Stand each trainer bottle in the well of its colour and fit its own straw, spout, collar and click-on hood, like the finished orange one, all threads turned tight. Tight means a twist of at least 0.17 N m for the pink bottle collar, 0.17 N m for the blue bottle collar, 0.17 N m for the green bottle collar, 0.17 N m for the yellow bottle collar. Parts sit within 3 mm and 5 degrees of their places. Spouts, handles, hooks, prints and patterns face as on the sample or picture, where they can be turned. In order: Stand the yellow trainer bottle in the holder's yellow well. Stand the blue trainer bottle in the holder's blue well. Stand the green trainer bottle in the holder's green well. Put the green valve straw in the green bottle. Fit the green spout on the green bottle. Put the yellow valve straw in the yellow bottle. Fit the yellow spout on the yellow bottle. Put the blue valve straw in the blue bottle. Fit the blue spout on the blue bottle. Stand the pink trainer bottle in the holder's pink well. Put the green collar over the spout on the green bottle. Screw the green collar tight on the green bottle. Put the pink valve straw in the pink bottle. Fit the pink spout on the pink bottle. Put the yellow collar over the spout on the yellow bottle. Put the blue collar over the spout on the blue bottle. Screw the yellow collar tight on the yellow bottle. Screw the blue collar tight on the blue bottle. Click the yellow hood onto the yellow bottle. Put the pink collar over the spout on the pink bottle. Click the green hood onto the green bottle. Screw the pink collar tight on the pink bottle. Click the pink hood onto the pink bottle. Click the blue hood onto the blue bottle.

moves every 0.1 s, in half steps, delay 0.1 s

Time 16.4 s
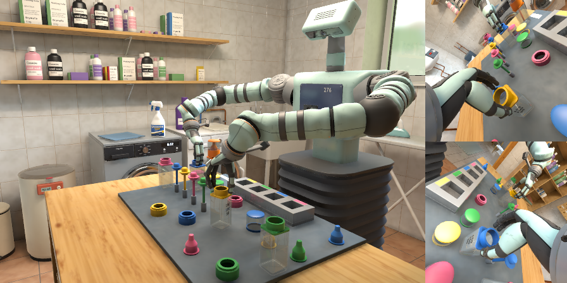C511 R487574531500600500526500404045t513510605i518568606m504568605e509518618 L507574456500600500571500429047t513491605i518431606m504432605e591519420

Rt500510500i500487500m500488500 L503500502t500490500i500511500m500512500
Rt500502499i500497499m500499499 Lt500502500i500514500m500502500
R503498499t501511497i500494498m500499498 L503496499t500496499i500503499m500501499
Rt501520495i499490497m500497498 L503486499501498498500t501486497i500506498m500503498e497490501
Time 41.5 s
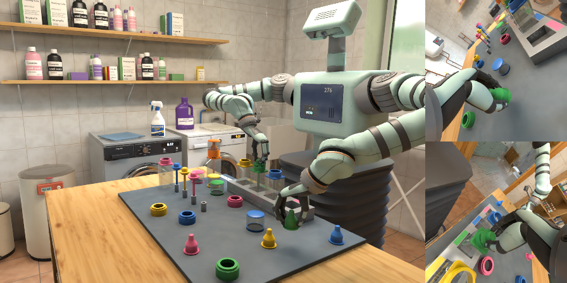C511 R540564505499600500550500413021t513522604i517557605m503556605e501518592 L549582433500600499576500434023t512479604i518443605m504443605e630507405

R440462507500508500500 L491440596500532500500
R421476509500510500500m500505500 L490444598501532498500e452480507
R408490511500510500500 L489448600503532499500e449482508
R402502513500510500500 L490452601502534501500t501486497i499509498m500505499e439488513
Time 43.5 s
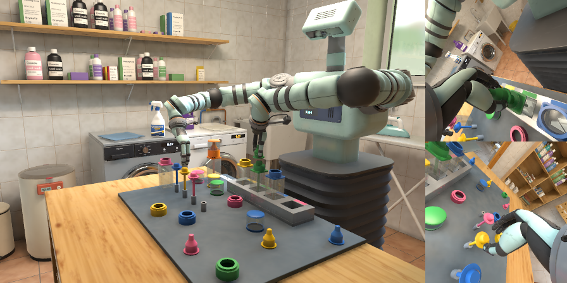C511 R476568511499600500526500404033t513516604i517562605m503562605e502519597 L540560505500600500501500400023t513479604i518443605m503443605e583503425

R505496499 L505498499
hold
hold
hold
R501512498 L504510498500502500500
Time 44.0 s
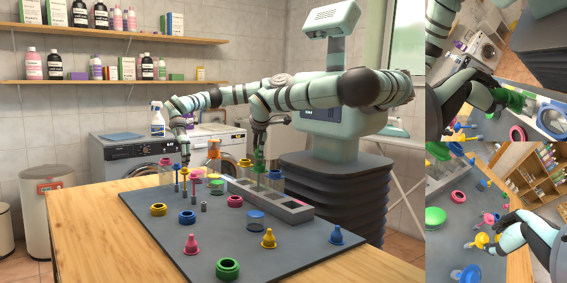C511 R477568511499600500526500404033t513516604i517562605m503562605e502519597 L541560505499600500501500400023t513479604i518443605m503443605e583503425

R501528498501500498500t500503500i500497500m500498500 L506522497
R501530498t500509500i500492500m500493500 L505524499500502500500
R503522499t500512500i500488500m500489500 L503520499t500491498i499505499m500503499
R504510500t500506500i500494500m500494501 L503510499t500497500i500502500m500501500
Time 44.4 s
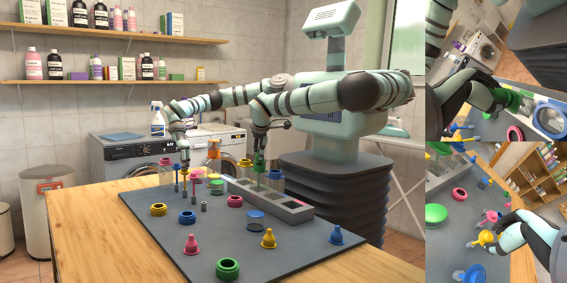C511 R476574511500600500526500404024t513521604i517558605m503558605e503523595 L541565504500600500500500400023t512479604i518443605m503443605e583507425

Rt500504499i500497499m500499500 Lt500501500i500499500m500499500
Rt501510497i500494497m500500499 Lt500501500i500499500m500499500
R503496499t502516494i500490496m500498498 L503498499t500502500i500498500m500498500
R503484499t502515495 Lt500502500i500498500m500497500
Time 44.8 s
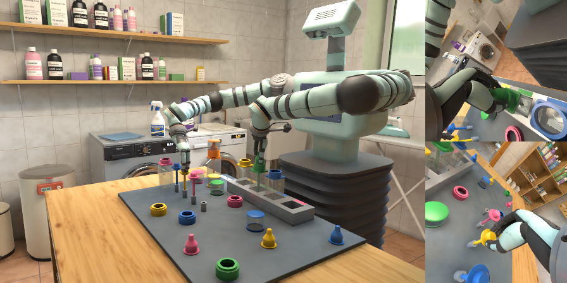C511 R476575511500600500526500404016t513525604i518555605m503554605e503523595 L541566504500600500500500400027t512481604i518442605m503442606e583507425

R503468499i499488497m500496499 L503496499t500506500i500494500m500493500
R506444501i499487496 L503484499i500493500m500493500
R514424504500498500500 L504466498500498500500
R535416507500490500500t502514496 L503444488500496500500
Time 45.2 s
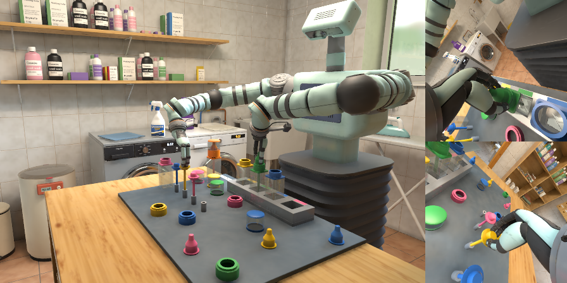C511 R477566511500600500527500404014t513527604i518555605m503553604e502517597 L541564504500600500500500400038t512486604i518436605m503435606e583505425

R558418511500484500500 L502432473500496500500m500499500
R577426515500480500500 L499444446500490500500t501502500i499498500m500498500
R589438517500476500500 L498468420500484500500
R594448517501474498500 L499498407500482500500e557494461
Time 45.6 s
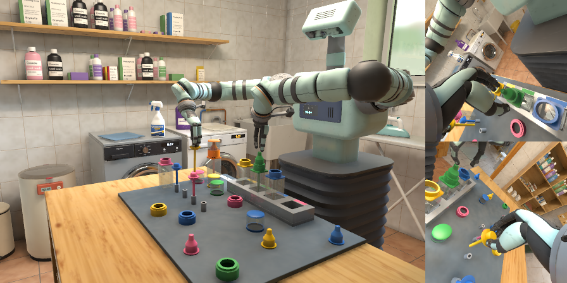C511 R490550514499600500538500408014t513526604i518554605m503553604e503509604 L540552495500600500507500400042t512488604i518433605m503433606e592499419

R598456518501472498500 L496522403500480500500t500501500
R602464520501470498500 L495536405498480499500
R604472521501472498500 L495544409498482499500
R601484521501472498500e502488508 L496548412500484500500
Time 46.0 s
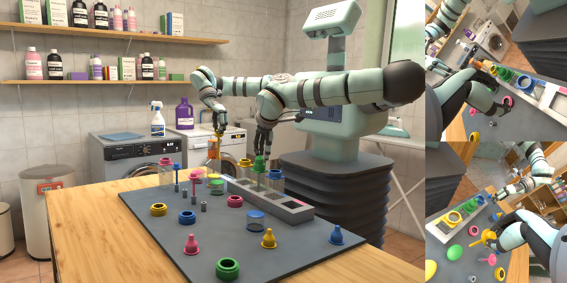C511 R512541518499600500557501418014t513526604i518554605m503553604e504504608 L539558474500600500522500402044t513489604i517433605m503432606e603502412

R592494521501474498500e501492503 L496550415500484500500
R568500514499480497500e499500497 L496550415497482501500
R543502509499488497500 L496552415497482501500
R523502504501494498500 L496552415500482500500
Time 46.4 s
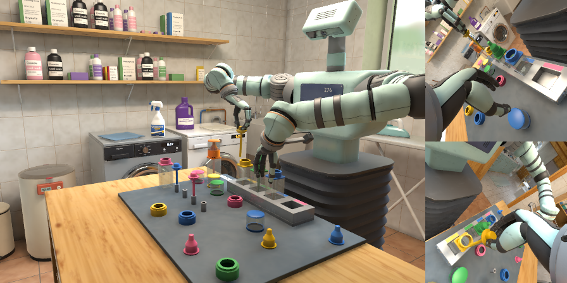C511 R529540521499600500570500428014t513526604i518554605m503553604e505503608 L538569454500600500534500406044t513489604i517432605m503432606e611509409

L495550416500482500500
L495546421497484501500
L497540429497486501500
L498528448497490501500e501512503
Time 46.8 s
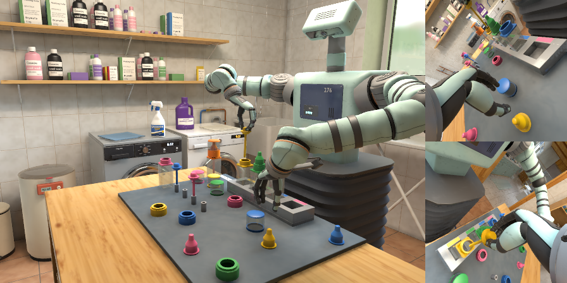C511 R530540522500600500571500429014t513526604i518554605m503553604e504503608 L537581436500600500546500411044t513489604i517432605m503432606e614516408

L500514468497492501500
L501504487
L501500498
L501496503500500500500
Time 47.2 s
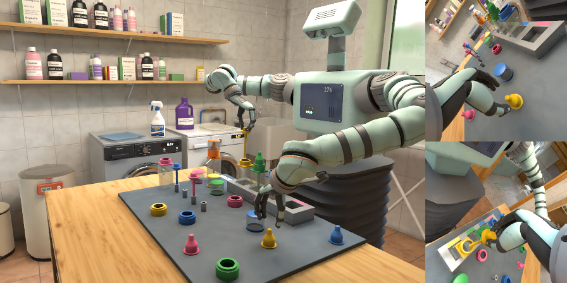C511 R530540522500600500571500429014t513526604i518554605m503553604e504503608 L536585429500600500550500413044t513489604i517432605m503432606e614517408

hold
R502498501 L502500501
R502508504 L501514503
R502524504 L500532504
R501548503 L501544503
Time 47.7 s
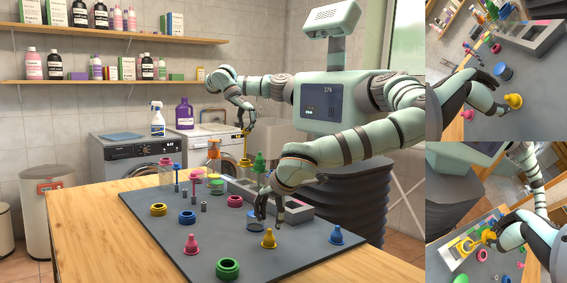C511 R531542522500600500571500429014t513526604i518554605m503553604e504505608 L536587429500600500550500413044t513489604i517432605m503432606e613519409

R501568503 L501550503t500497500i500503500m500503500
R502576504 L501540503t500491500i500508500m500509500
R503574502 L502524501t500488500i500512500m500513500
R502556501 Lt500489500i500512500m500513500
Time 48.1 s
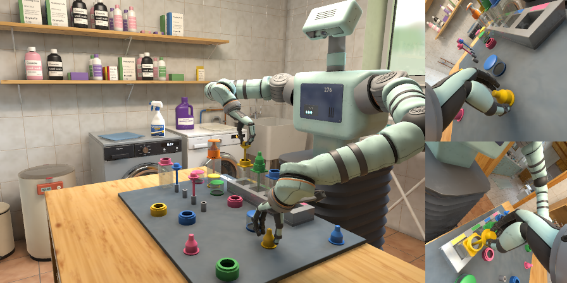C511 R530558522500600500571500429014t513526604i518554605m503553604e505515609 L536597430500600500550500413034t513484604i517437605m503437606e612525411

R502538501 L503500502t500490500i500511500m500506499
R503522502 Lt500500499i500502499m500501499
R502512501t502511497i499491498 L501496503t501493498i500505498m500502498
R502504501500498500500t501504499i500497499m500499499 L501484503t502486496i500508497m500505498
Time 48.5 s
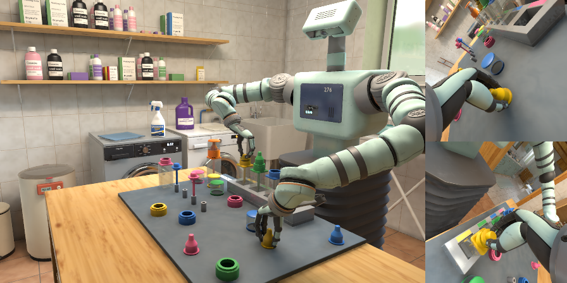C511 R531566522500600500571500429014t513526604i518554605m503553604e506519609 L536598430500600500550500414025t512481605i518443606m503444605e612525411

Rt500499500i500501500m500501500 L500468507t502481495i500511497m500506498
Rt500499500i500501500m500502500 L500446521502502501500e501466491
R502494501t500498500i500502500m500502500 L500428537502506501500i499512496m501506498
R499482502500502500500t500498500i500502500m500503500 L499420553500508500500
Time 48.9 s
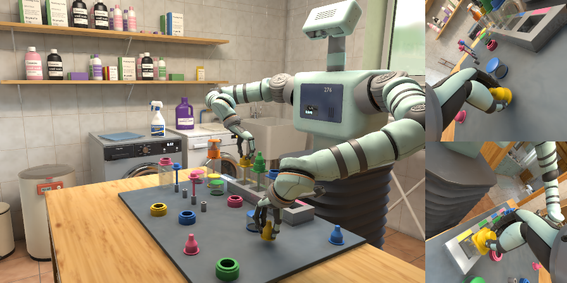C511 R531567522500600500572500430018t513524604i518556605m503554604e506519609 L536590433500600500549500413022t513479604i518443605m503445605e613518409

R492470502500506500500 L498418563500510500500
R470464504500516500500t500493500i500505500m500506501 L498420568500512500500
R444466505498526499500m500506501 L497424572501512498500
R430476506498534499500 L497430577501512498500e472460509
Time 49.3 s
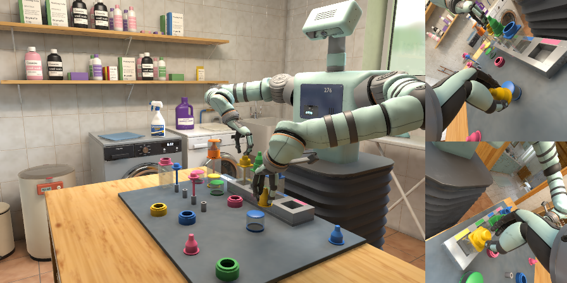C511 R525561522500600500565500424026t513520604i518560605m503559605e506514612 L535572447499600500542500409022t513480604i517444605m504445605e610509409

R425490505500538500500t500497500 L497432581502514501500e468462511
R424500504501538503500 L497436586502514501500
R423504506501538503500 L497442586501514498500
R424506504499538502500 L497446589501514498500
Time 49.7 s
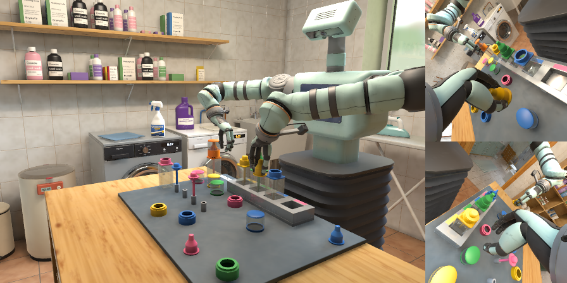C511 R508559523500600500541500409033t513516604i518562605m503562605e508512615 L534558465500600500532500405022t513480604i517444605m504445605e602501412

R425510505499538502500 L497452593502516501500
R425512505499538502500 L496460595502516501500
R425514505499538502500 L497468597500516500500e441476542
R424516504500538500500 L497478600500516500500
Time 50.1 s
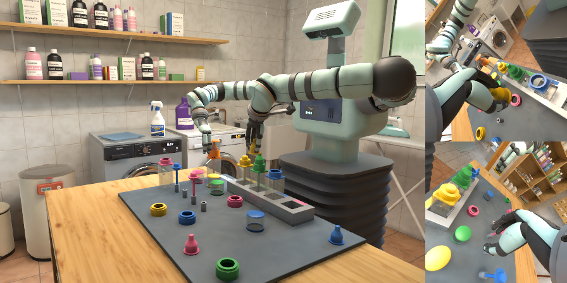C511 R490562524501600500512500401033t513516604i518562605m503562605e508513616 L532549486500600500521500402022t513480604i517444605m504445605e590495420

R425516503502538501500 L496492602502516501500
R429516503501536503500 L496510599502516501500
R436514502501532503500 L497526593502516501500
R455510502501524503500 L500540581502514501500
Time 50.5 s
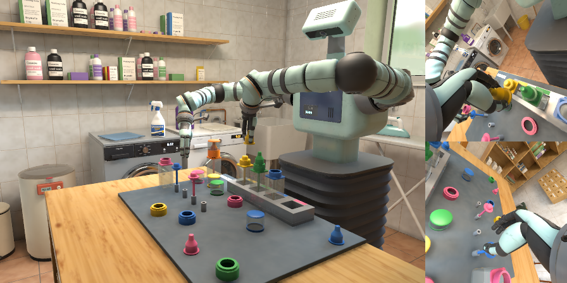C511 R473567525501600500484500401033t513516604i518562605m503562605e507514613 L531549509500600499508499400022t513480604i517444605m504445605e576497433

R475504499499514502500 L500546564502510501500
R490500497499508502500 L501540542502506501500
L504528525502504501500e485516522
L505512512e494504510
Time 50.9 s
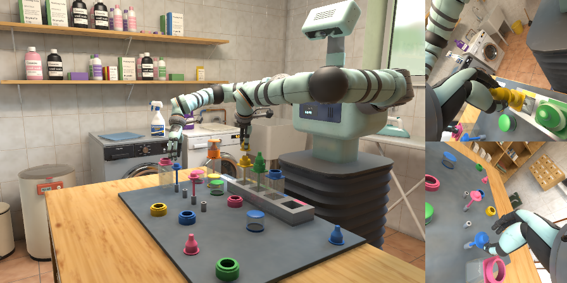C511 R467568526500600500474500403033t513516604i518562605m503562605e506515612 L530559521501600500501500400022t513480604i517444605m504445605e570503441

Le498504503
hold
hold
R503512499 L502510497
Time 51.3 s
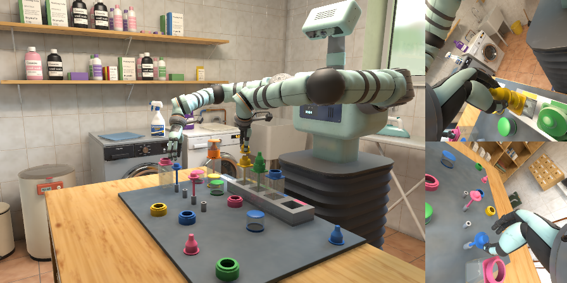C511 R468568525500600500474500403033t513516604i518562605m503562605e507515612 L531560522500600501500501400022t513480604i517444605m504445605e570503441

R503526499500498500500t500503500i500497500m500497500 L503524495497500501500
R504528498t500508500i500491500m500491500 L504526498
R504522498t500512500i500488500m500488500 L503520499t502486497i500509498m500504500
R503510499t500502500i499498500m500499500 L503510499t501495499i500503499m500501500
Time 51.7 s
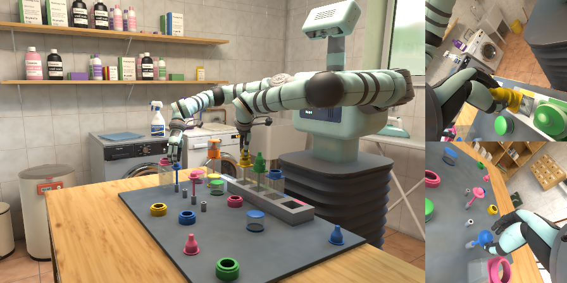C511 R468574525500600500475500403024t513521604i518557606m503557606e507518611 L530565522500600499500499400022t513480604i517444605m504445605e570506441

R504500500t501508499i499495499m500498499 L504502498502498501500t500501500i500499500m500499500
R504498500t501513496i499492497m501498498 Lt500501500i500499500m500499499
R503496499t502517495i500489496m501495498 L503496499500500500500t500502500i500498500m500498499
R503484499i500489496 Lt500502500i500498500m500498500
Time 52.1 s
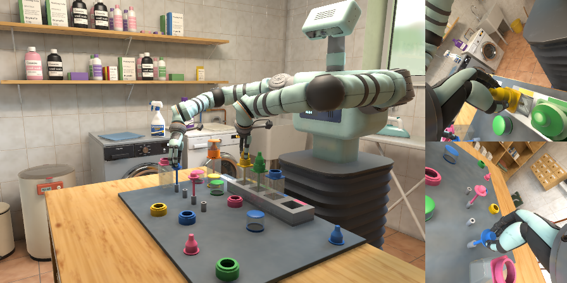C511 R468575525500600500475500403016t512525604i518554605m504553605e507519611 L531566522500600500501500400026t513482604i518442605m503444605e570507441

R503468499t502515495i499487496m500495499 L503494499t500506500i500494500m500493500
R505446499 L504484500t500506500i500493500m500491500
R515430495 L505468499t500504500
R540424484502496501500 L509442489m500496500
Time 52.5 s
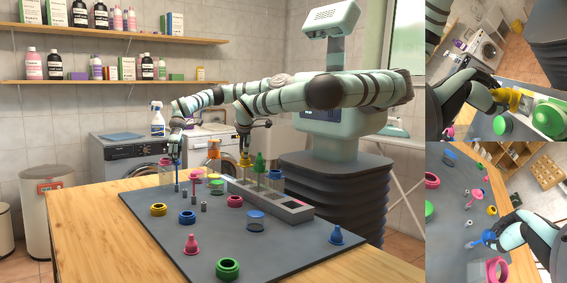C511 R468567525500600500475500403015t512526604i517554605m504552605e506513612 L530564522500600500501500400038t513487605i518436605m503436605e570505441

R564428470500494500500 L516424477500498500500t500501500m500498500
R578438464500494500500 L533434452500496500500t500502500i500498500m500498500
R588448461500492500500 L545452427500494500500e556464435
R591458458500492500500 L552478414500492500500e569476429
